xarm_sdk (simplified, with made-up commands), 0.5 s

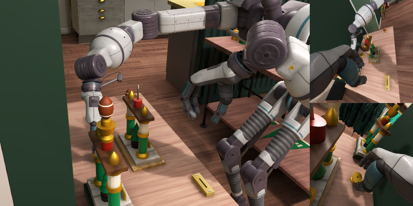R 880 101 88, 0 0 -100, 26 96 0, 63, tips 21 16 153, 34 99 155, 9 100 154. L 657 361 296, 0 -1 -100, -57 82 -1, 37, tips 21 -29 153, 33 -87 154, 9 -87 155. Base. Camera 1096 944 698, -39 -79 -47, -91 41 6
right.set_servo_cartesian([879.8, 101.0, 88.3, 179.9, 0.1, 164.7])
right.set_gripper_position(451)
right.move_thumb(21.4, 16.1, 153.1)
right.move_index(33.7, 99.4, 154.5)
right.move_middle(8.9, 99.8, 154.2)
left.set_servo_cartesian([656.6, 360.6, 296.2, -179.7, -0.2, -145.2])
left.set_gripper_position(268)
left.move_thumb(21.2, -29.1, 152.7)
left.move_index(33.4, -86.5, 154.3)
left.move_middle(9.3, -87.5, 154.6)
base.move(0.0, 0.0, 0.0)

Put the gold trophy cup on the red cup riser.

right.set_servo_cartesian([882.5, 98.4, 60.3, 179.9, 0.1, 164.6])
right.set_gripper_position(454)
right.move_thumb(21.4, 15.8, 153.1)
right.move_index(33.7, 99.3, 154.5)
right.move_middle(8.9, 99.2, 154.1)
left.set_servo_cartesian([656.6, 360.4, 296.0, -179.8, -0.2, -145.2])
left.set_gripper_position(271)
left.move_thumb(21.4, -28.6, 152.8)
left.move_middle(9.3, -87.4, 154.5)
base.move(-0.2, 0.0, 0.0)
